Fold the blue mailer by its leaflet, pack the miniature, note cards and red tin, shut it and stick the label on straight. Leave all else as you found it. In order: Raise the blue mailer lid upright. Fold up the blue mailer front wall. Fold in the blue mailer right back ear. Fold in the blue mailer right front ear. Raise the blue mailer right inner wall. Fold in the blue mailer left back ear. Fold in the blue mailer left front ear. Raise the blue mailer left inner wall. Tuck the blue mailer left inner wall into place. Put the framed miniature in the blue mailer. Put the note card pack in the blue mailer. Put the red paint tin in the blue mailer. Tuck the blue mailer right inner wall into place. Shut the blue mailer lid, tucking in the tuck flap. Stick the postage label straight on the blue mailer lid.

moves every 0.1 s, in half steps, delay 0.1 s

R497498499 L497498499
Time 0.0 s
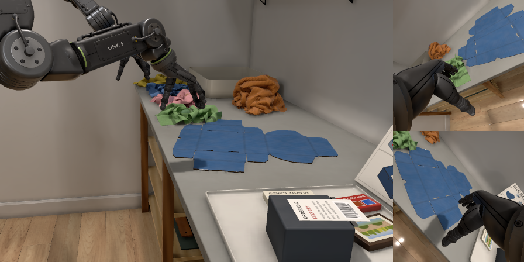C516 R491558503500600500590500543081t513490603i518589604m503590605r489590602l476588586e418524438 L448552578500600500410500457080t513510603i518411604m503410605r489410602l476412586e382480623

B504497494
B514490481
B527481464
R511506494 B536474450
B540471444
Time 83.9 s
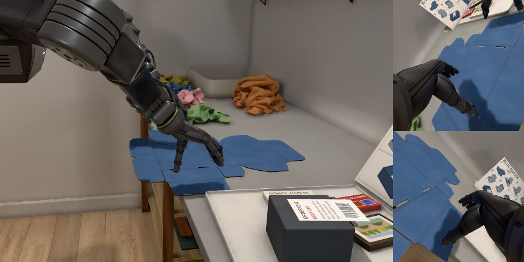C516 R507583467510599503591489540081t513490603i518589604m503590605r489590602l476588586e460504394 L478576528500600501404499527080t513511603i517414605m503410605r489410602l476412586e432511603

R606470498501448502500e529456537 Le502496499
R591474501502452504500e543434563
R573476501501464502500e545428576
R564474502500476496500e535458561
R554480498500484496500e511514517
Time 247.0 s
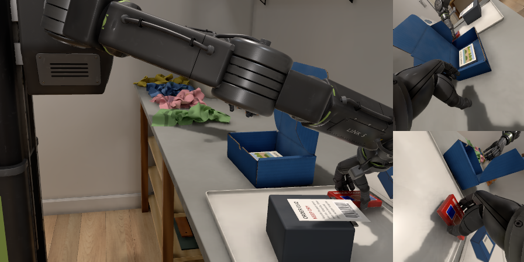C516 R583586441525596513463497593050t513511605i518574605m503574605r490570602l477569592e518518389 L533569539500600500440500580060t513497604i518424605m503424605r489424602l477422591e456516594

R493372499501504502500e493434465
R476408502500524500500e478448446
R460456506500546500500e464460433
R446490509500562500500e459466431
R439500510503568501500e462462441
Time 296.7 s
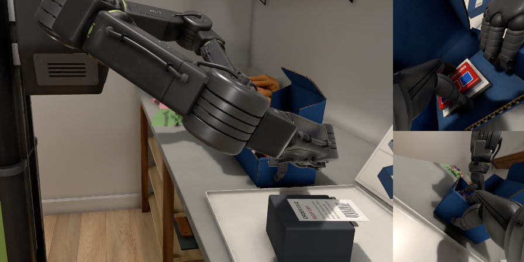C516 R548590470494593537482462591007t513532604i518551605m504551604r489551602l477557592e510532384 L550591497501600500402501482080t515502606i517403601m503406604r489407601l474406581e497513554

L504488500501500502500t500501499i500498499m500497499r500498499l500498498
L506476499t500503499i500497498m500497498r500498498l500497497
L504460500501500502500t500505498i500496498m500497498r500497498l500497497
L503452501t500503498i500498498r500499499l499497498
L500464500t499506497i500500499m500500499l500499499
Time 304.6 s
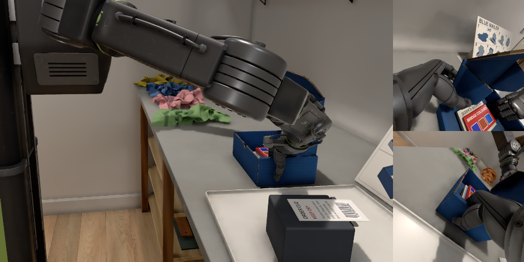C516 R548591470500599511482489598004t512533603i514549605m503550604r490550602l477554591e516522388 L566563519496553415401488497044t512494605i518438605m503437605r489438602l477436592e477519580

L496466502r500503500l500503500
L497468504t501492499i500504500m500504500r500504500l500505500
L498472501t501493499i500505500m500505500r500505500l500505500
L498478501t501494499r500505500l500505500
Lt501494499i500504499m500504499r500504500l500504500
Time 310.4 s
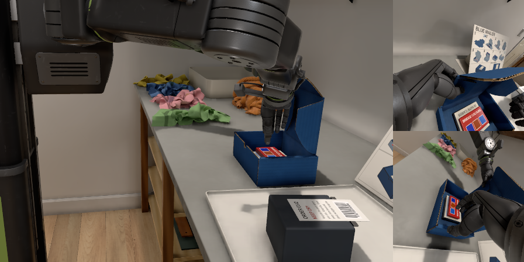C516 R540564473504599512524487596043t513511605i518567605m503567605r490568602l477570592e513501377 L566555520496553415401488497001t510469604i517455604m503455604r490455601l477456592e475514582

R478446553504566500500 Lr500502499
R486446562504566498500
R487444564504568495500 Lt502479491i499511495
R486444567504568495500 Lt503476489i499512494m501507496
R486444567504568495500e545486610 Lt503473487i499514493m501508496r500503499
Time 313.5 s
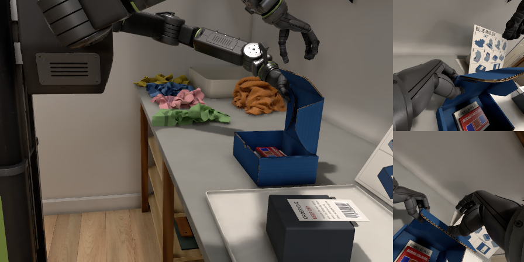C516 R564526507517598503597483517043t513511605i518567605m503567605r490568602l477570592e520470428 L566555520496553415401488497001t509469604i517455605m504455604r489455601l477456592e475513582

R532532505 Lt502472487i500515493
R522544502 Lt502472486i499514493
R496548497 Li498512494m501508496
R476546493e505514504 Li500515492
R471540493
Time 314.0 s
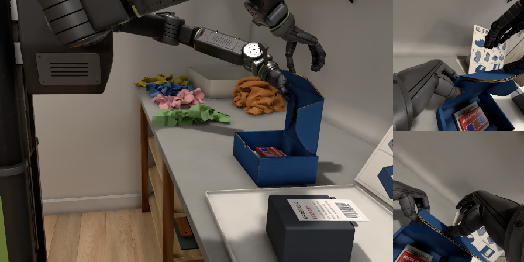C516 R567534508517598503597483518042t513512605i518567605m503567605r490568602l477570592e522475430 L566555520496553415401488497001t509469604i517456604m502455604r490455601l477457592e475513582

R477538494t500498500 Li499514493
R486536496 Li499513494
R492534498 Li498511495
R496522497t500497500 Li497507497
Rt500496500
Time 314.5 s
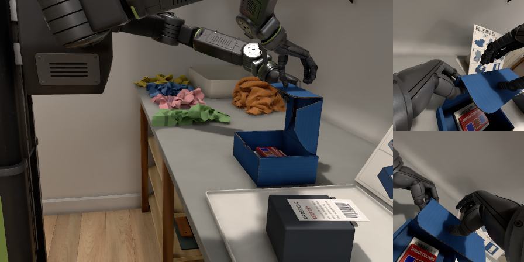C516 R564541508517598503597483518041t513514604i518567605m503567605r490568602l477570592e522478430 L565555520496553415401488497001t509470604i518456604m502456604r490455601l477457592e475513582

Rt500495500 Li499512495
Rt500494500
Li497510496
Rt500494500 L499498498i496506497
hold
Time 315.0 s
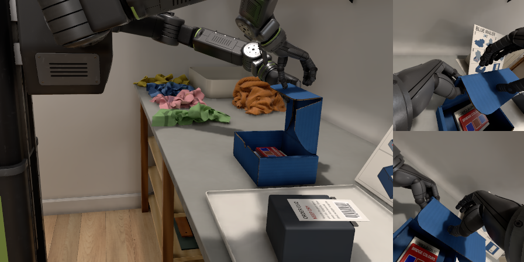C516 R564542508517599503597483518043t512512604i518567605m503567605r490568602l477570592e523478430 L565555520496553415401488497001t509470604i518456605m502455604r490455601l477457592e475513582

Rt500495501 Li498512494
hold
Lt502478491i500510496m501506497r500502499
Lt501492498i502504499m501502499r500501500
L501502502t501500500i502499500m500499500r500499500l500499500
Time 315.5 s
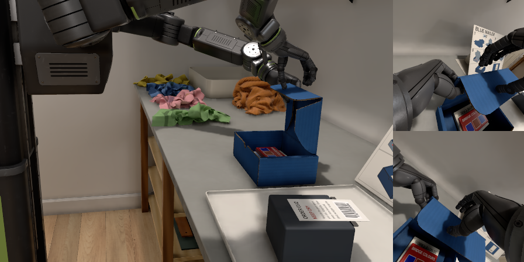C516 R564542507517599503597483518045t513510605i518567605m503567605r490568602l477570592e523478430 L565555520496553415401488497002t509470604i517456605m502455604r489455601l477457592e475513582

Lt500501500i501498500m500498500r500498500l500498500
Lt500501499i501497500m499497500r500497500l500497500
Rt500498500 Lt499501499i501496500m499497500r500497500l500497500
Lt500503499i500493500m500494500r500494500l500494500
Rt500499500 Lt501507499i500488501m500489501r500489501l500486500
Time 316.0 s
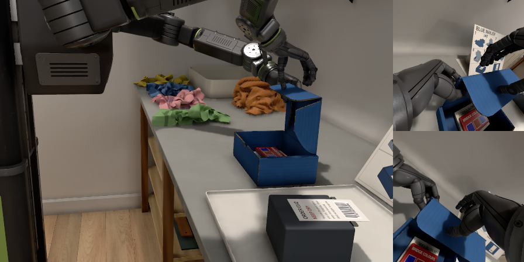C516 R564542508517599503597483518046t512509605i518567605m503567605r490568602l477570592e523478430 L565555520496553415401488497012t510477605i518452604m502451604r489451601l477453592e475514582

Lt503513499i500484501m501484501r500484501l500482500
Rt500500499 Lt504518499i500482501m501481502r500482501l499483501
Rt500501499 Lt504522498i500482500m501485501r500486501l500483499
Lt503518498m501488500r500488500l501489499
Rt501502500 Lt503512498
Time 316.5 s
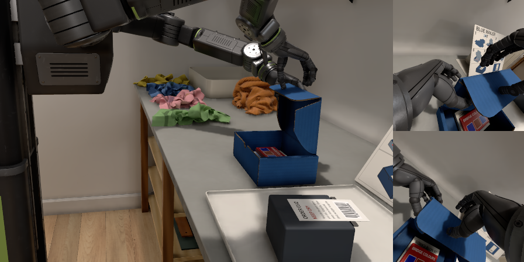C516 R564542508517599503597483518046t512508604i518567605m503567605r490568602l477570592e523478430 L566555520496553415401488497062t513502603i518427606m503428605r489429603l476427592e475514582

Rt501503500 Lt501499501r500495499l501497499
Lt499493502l500498499
Rt501503501 Lt499490502
Rt501503501 Lt498491501
Lt499493500l499497499
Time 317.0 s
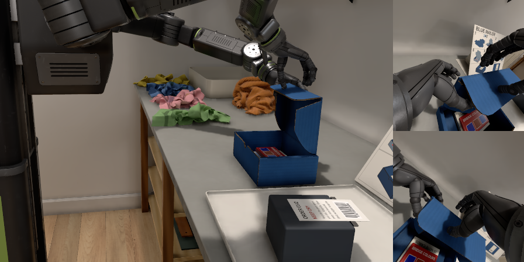C516 R564542508517599503597483518044t513511604i518567605m503567605r490568602l477570592e522478430 L565555520496553415401488497061t513499604i518425605m503425605r489424602l478426592e475514582

R501502497 Lt499495500
hold
L499498498
L498498501
L497498504t500498501
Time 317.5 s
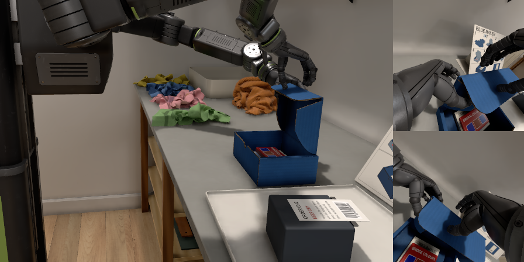C516 R564542507517599503597483518043t513512605i518567605m503567605r490568602l477570592e523478430 L565555520496553415401488497058t512496604i518425605m503425605r489424602l477424591e475514582

L496496514
Rt500499500 L494494522t500499501
L490494528
L488494532t500502500
L486492542
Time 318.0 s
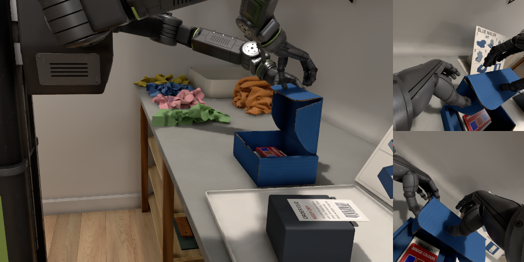C516 R564542507517599503597483518044t513511605i518567605m503567605r490568602l477570592e523478430 L564554526496553415401488497057t512495605i518425605m503425605r489424602l477424591e473514584

L484492550t500502499
L481492558
R495504496 L486498558
R479518491498502508500 L512530548499500494500
R460534485497502515500 L544570535500500487500
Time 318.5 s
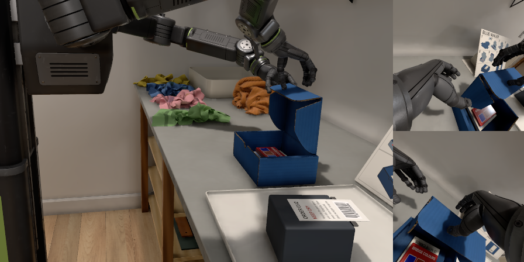C516 R562543507516599503597484518044t513511605i518567605m503567605r490568602l477570592e523478430 L562555538497553415401489497059t512497604i518425605m503425605r489424602l477424591e468516587

R454542482497502515500 L566598526499500482500
R460540481499500510500t500501499 L570610517501500481500
R462536480t499501499 L558606489501500486500
R462534480e503508496 L543594454501500490500
R462538480t498500500 L530572416502498495500
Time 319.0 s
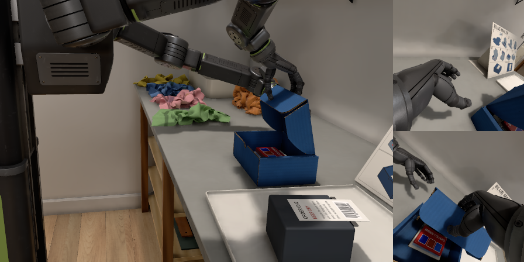C516 R553551504508600502598491518043t514512604i518567605m503568605r490568602l477570592e524481428 L576577539502552415400500498059t512497604i518425605m503425605r489424602l477424591e481533568

R465540482t498500500 L521552391
R468542483 L517528380
R473540483t497501500 L514512383
R481530485t497502501 L511500415
R488520491 L504498448
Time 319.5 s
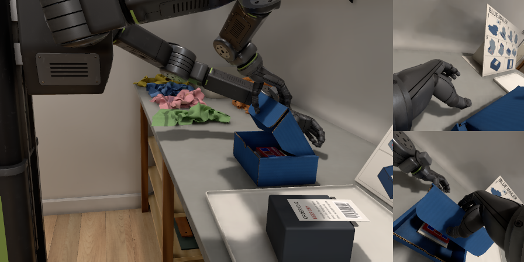C516 R547559501509600502598491518049t513507604i518568605m503568605r490568602l477570592e524484427 L580584516503553415400501497059t512497604i518425605m503425605r489424602l477424591e485538558

Rt499507500i500498500r500495500l500495500 L501498477
Rt501513499i500496500m500498500
hold
R501502497t502511499r500499500
Rm500498500
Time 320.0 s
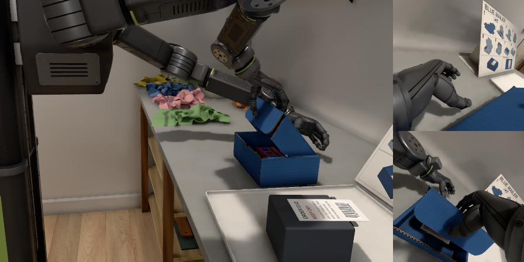C516 R546560500509600502598491518046t513509604i518567605m503568605r490566602l477565592e525484427 L581584513503553415400501497059t512497604i518425605m503425605r489424602l477424591e486539557

Rr500499500
L497498499
L496496500
L495496498
Rt501507500r500499500
Rt501505500i500498500m500499500
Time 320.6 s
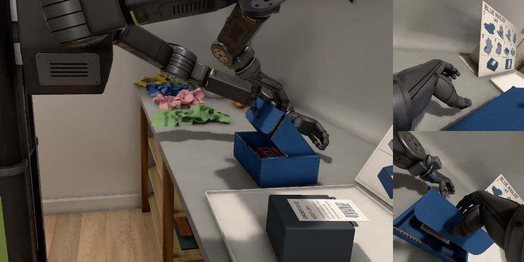C516 R546560500509600502598491518045t513510604i518567605m503568605r490566602l477565592e525484427 L580584513503553415400501497059t512497604i518425605m503425605r489424602l477424591e485538558

Rt501504500i500499500
Rt501504500
hold
R499508494500500500500t501506500 L493498499
R498520488499498498500t501507500i499498500 L484498495500498500500
R494530485502498495500t501509499i499497500 L481498494
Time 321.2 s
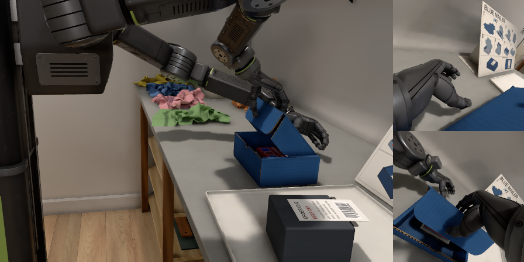C516 R546561500509600502598491519047t514509605i518567605m503568605r490566602l477565592e525485427 L580584513503553415400501497059t512497604i518425605m503425605r489424602l477424591e484539559

R491536487502500487500t500510499m500498500e504520507 L487498493500498500500
R485538490504500482500t499510499
R486536491504500478500i500498500
R485534492504500478500t498509499r500499500 L498500496t501502500
R483532493506502477500t498508499i500499500m500499500 Lt501503500
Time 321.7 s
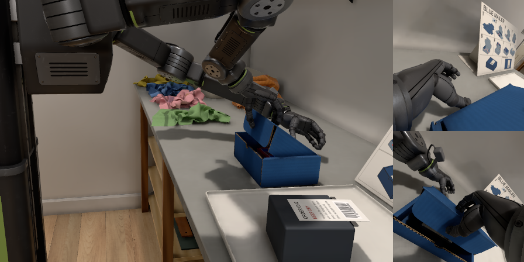C516 R544567498521598504596478519046t515509605i517566605m503568605r490565602l477565592e526490429 L578583513504553415400501496057t512495604i518425605m503425605r489424602l477424591e483539561

R481528494505500479500t498506499i500501500e497516536
R483524493504500482500t499504500m500499500e489492551 Lt501504500
R486516499501500493500e487478548
R486510508499502507500t500507500i500498500m500496500r500499500e491482530 L496498497
R486506517496500518500t500511500i500496500
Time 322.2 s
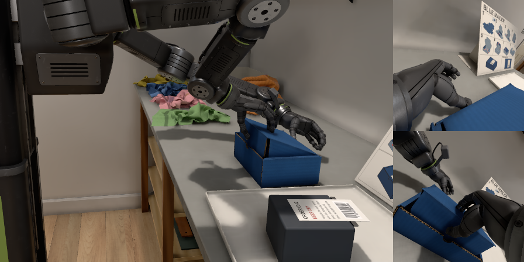C516 R541572498533594507592466518050t513507604i517568605m503570605r490566602l477565592e524489438 L578584513504553415400501496059t513497605i518425605m503425605r489424602l477424591e483539561

R486504521494500523500t501510499
R488506520493500529500r500499500 Lt500502500
R491510512494500535500t501508499i500496500m500496500l500499500
R493514504494500540500t500508499i500496499m500495499r500499500l500497500
R495516498492500541500t500505500i500497500e509518470
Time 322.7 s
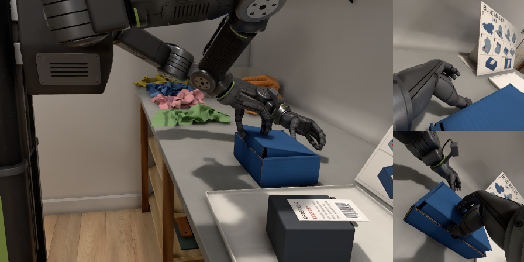C516 R538574502513599502597487519039t513515604i517565605m503568605r490564602l477565592e524489437 L578584513504553415400501496060t513497605i518425605m503425605r489424602l477424591e483539561

R496516497495500532500t500503500l500497500e510532472
R496516497497500520500t500497500i500502500m500502500r500503500l500504500e509534475 Lt499502499
R496514497t500492501i500505501m500504501r500504500l501506500e506528486
Ri500505501 Lt499501499
Ri501506501l500504500
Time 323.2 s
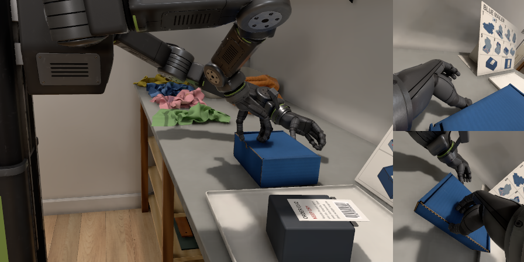C516 R536577501495600499598505519039t513514604i517564605m503566605r490567602l477567592e526494432 L578584513504553415400501496059t513497604i518425605m503425605r489424602l477424591e483539561

Ri501506500
Ri501506500 Lt500504500
hold
R501478490t500501500m500500501r500499500l500499500 L500478516t500495500i500505500m500506500r500506500l500506500
R504432478 L504442546500498500500t500489500i500511500m500511500r500512500l500510500
R515404451499500507500i500501500e495434432 L499412573502498499500t500495500i500502500m500501500r500506500l500504500
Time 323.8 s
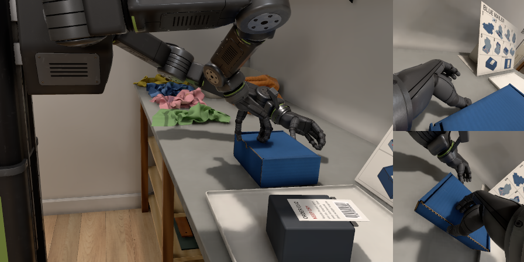C516 R537576501495600499598505519045t513511605i518570605m503567606r490568602l477569592e526491430 L578582514504553415400501496054t513494604i518427605m503428605r489427602l477428592e483537563

R530416416498502517500i500497500m500499500e493440402 L485400585503500496500t501485499i500507500m500503500r500505500l500503500
R546442387496504527500e489460379 L475420568511510492500t500499500i500502500m500502500l500502500
R557462369495506532500i500497500e484480373 L473454530523526483500t500497500i500505500m500505500r500504500
R561470365494506535500e477490378 L476484497535538477500i500501500m500502500
R561474365494506535500e474500393 L476496481539544472500t501488498i500507499m500502500
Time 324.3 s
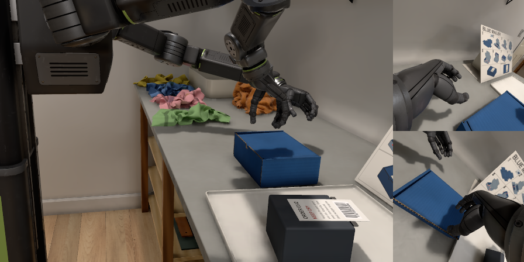C516 R545561480479598497596521516042t513512605i518567605m503566606r490567602l477569592e523482404 L575566528501560420400508504038t513485604i518435606m503434605r489435602l477434592e479528574

R561472365494506535500e473506408 L472498478541544471500t499500500i500501500m500502500
R558472364494506535500e474510423 L470498478540546469500t500502500
R554480364493506533500 L470498478540546469500
R551492363495506528500 L472498478541544471500
R550506362494506523500 L472498478543544470500
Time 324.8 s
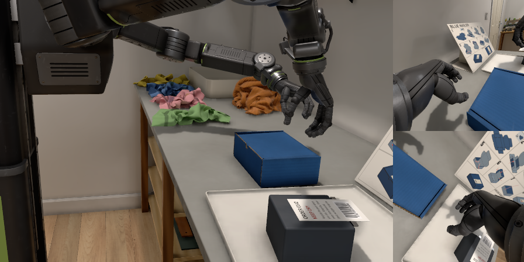C516 R557555449454588495588547510042t513512605i518566605m503566606r490567602l477569592e516485386 L569567524494583444412523543035t513484604i518436606m503436605r489436602l477434592e480525574

R550512362495506521500e485526465 L472498478543544470500
R549512360497506520500e492524477 L470500478541544471500
R548512361497506520500e498526488 L470500478541544471500
R547518368497506520500e506530503 L468500479541544471500
R543530377498506517500 L468500479541544471500
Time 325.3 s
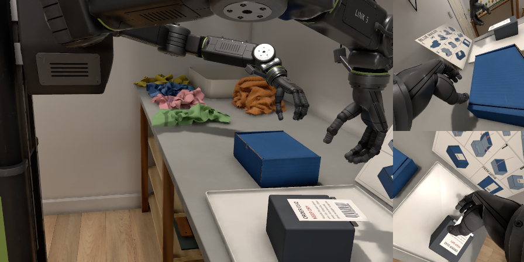C516 R569557418439579497579561506042t513512605i518566605m503566606r490567602l477569592e514491380 L563568520502597475438521576036t513485604i518436606m503436605r489436602l477434592e481520576

R532530408498504513500 L469502480539544472500e505478502
R515518449 L472502481538542473500e507476501
L476502486532534478500
R497500499 L482500492520522487500
L489498497510510493500
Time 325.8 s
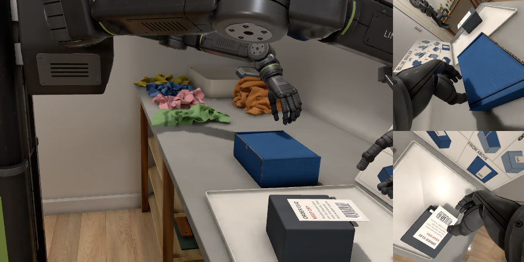C516 R574562403433574498574567503042t513512605i518566605m503566606r490567602l477569592e516495381 L558569517519598501468505595036t513485604i518436606m503436605r489436602l477434592e481516576

hold
hold
hold
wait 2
R497496504
hold
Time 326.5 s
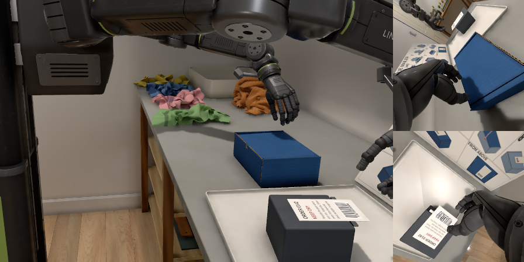C516 R574562403433574498574567503042t513512605i518566605m503566606r490567602l477569592e516495382 L558568517521598503470504595036t513485604i518436606m503436605r489436602l477434592e481516577

hold
R496498502
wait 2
R491514500
R485530501
R479542500
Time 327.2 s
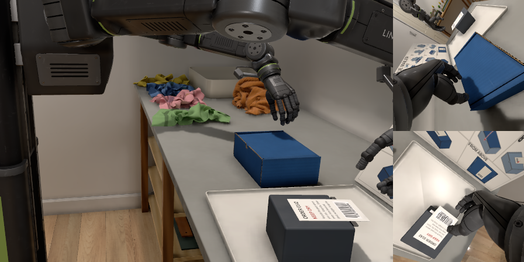C516 R573563404433574498574567503042t513512605i518566605m503566606r490567602l477569592e516496381 L558568517521598503470504595036t513485604i518436606m503436605r489436602l477434592e481516577

R479542500
R479536500
R482528501
R482522501
R482520501
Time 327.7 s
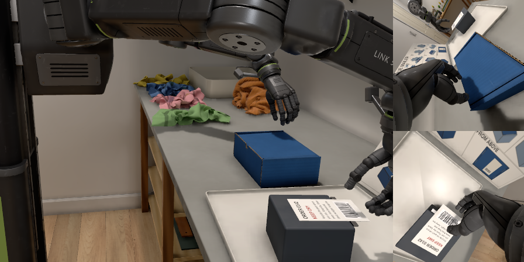C516 R569572403433574497574567503042t513512605i518566605m503566606r490567602l477569592e514499379 L558568517521598503470504595036t513485604i518436606m503436605r489436602l477434592e481516577

R482518501
R484514500
R488508499
hold
hold
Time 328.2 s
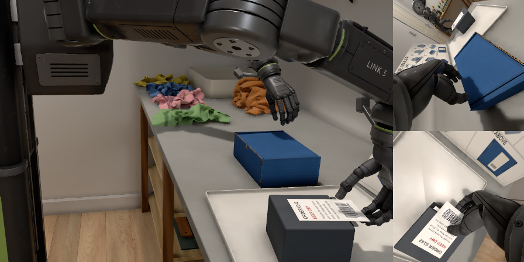C516 R567575403433574498574567503042t513512605i518566605m503566606r490567602l477569592e513500377 L558568517521598503470504595036t513485604i518436606m503436605r489436602l477434592e481516577

hold
Rt500503500i500497500m500496500r500497500l500497500
Rt500505500i500495500m500494500r500495500l500495500
Ri500495500m500494500r500495500l500495500
Rt500505500i500495500m500494500r500495500l500495500
Rt500505500i500495500m500494500r500495500l500495500
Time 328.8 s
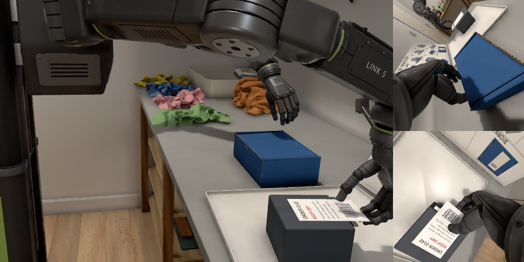C516 R567575403433574498574567503031t513517605i518561605m503560606r490562602l477563592e513500377 L558568517521598503470504595036t513485604i518436606m503436605r489436602l477434592e481516577

Rt499505500i500495500m500494500r500495500l500495500
Rt499505500i500494500m500494500r500495500l500495500
Rt500506500i500494500m500494500r500495500l500495500
Rt500506500i500494500m500494500r500495500l500495500
Rt500506500i500494500m500494500r500495500l500501500
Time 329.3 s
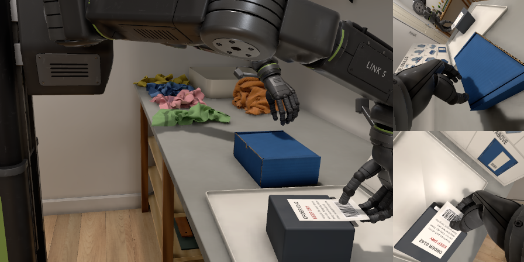C516 R567575403433574498574567503014t513525605i518553606m503550606r490554602l477556592e513500377 L558568517521598503470504595036t513485604i518436606m503436605r489436602l477434592e481516577

Rt500506500i500494500m500493500r500495500l500501500
Rt500506499i500494499m500493499r500495500l500502500
Rt500506499i500494499r500495500
Rt500506500i500495500r500495500
Rt500504499i499499500r500492500
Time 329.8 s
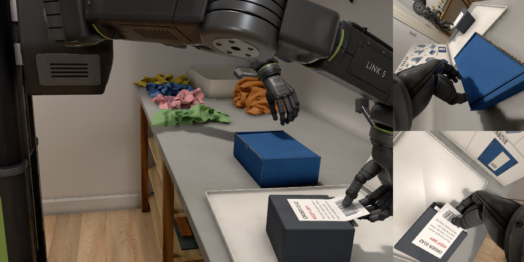C516 R567575403433574498574567503000t513531605i518544605m503543606r490546602l477557592e513500377 L558568517521598503470504595036t513485604i518436606m503436605r489436602l477434592e481516577

Rt501511496i499496498m501496498r500493500l500499500
Rt502519491i499492495m501494497
Rt503520491i499492496
R498498501i499491496m500493496r500498500l500499500
R496490500499502498500t502518492e500492500
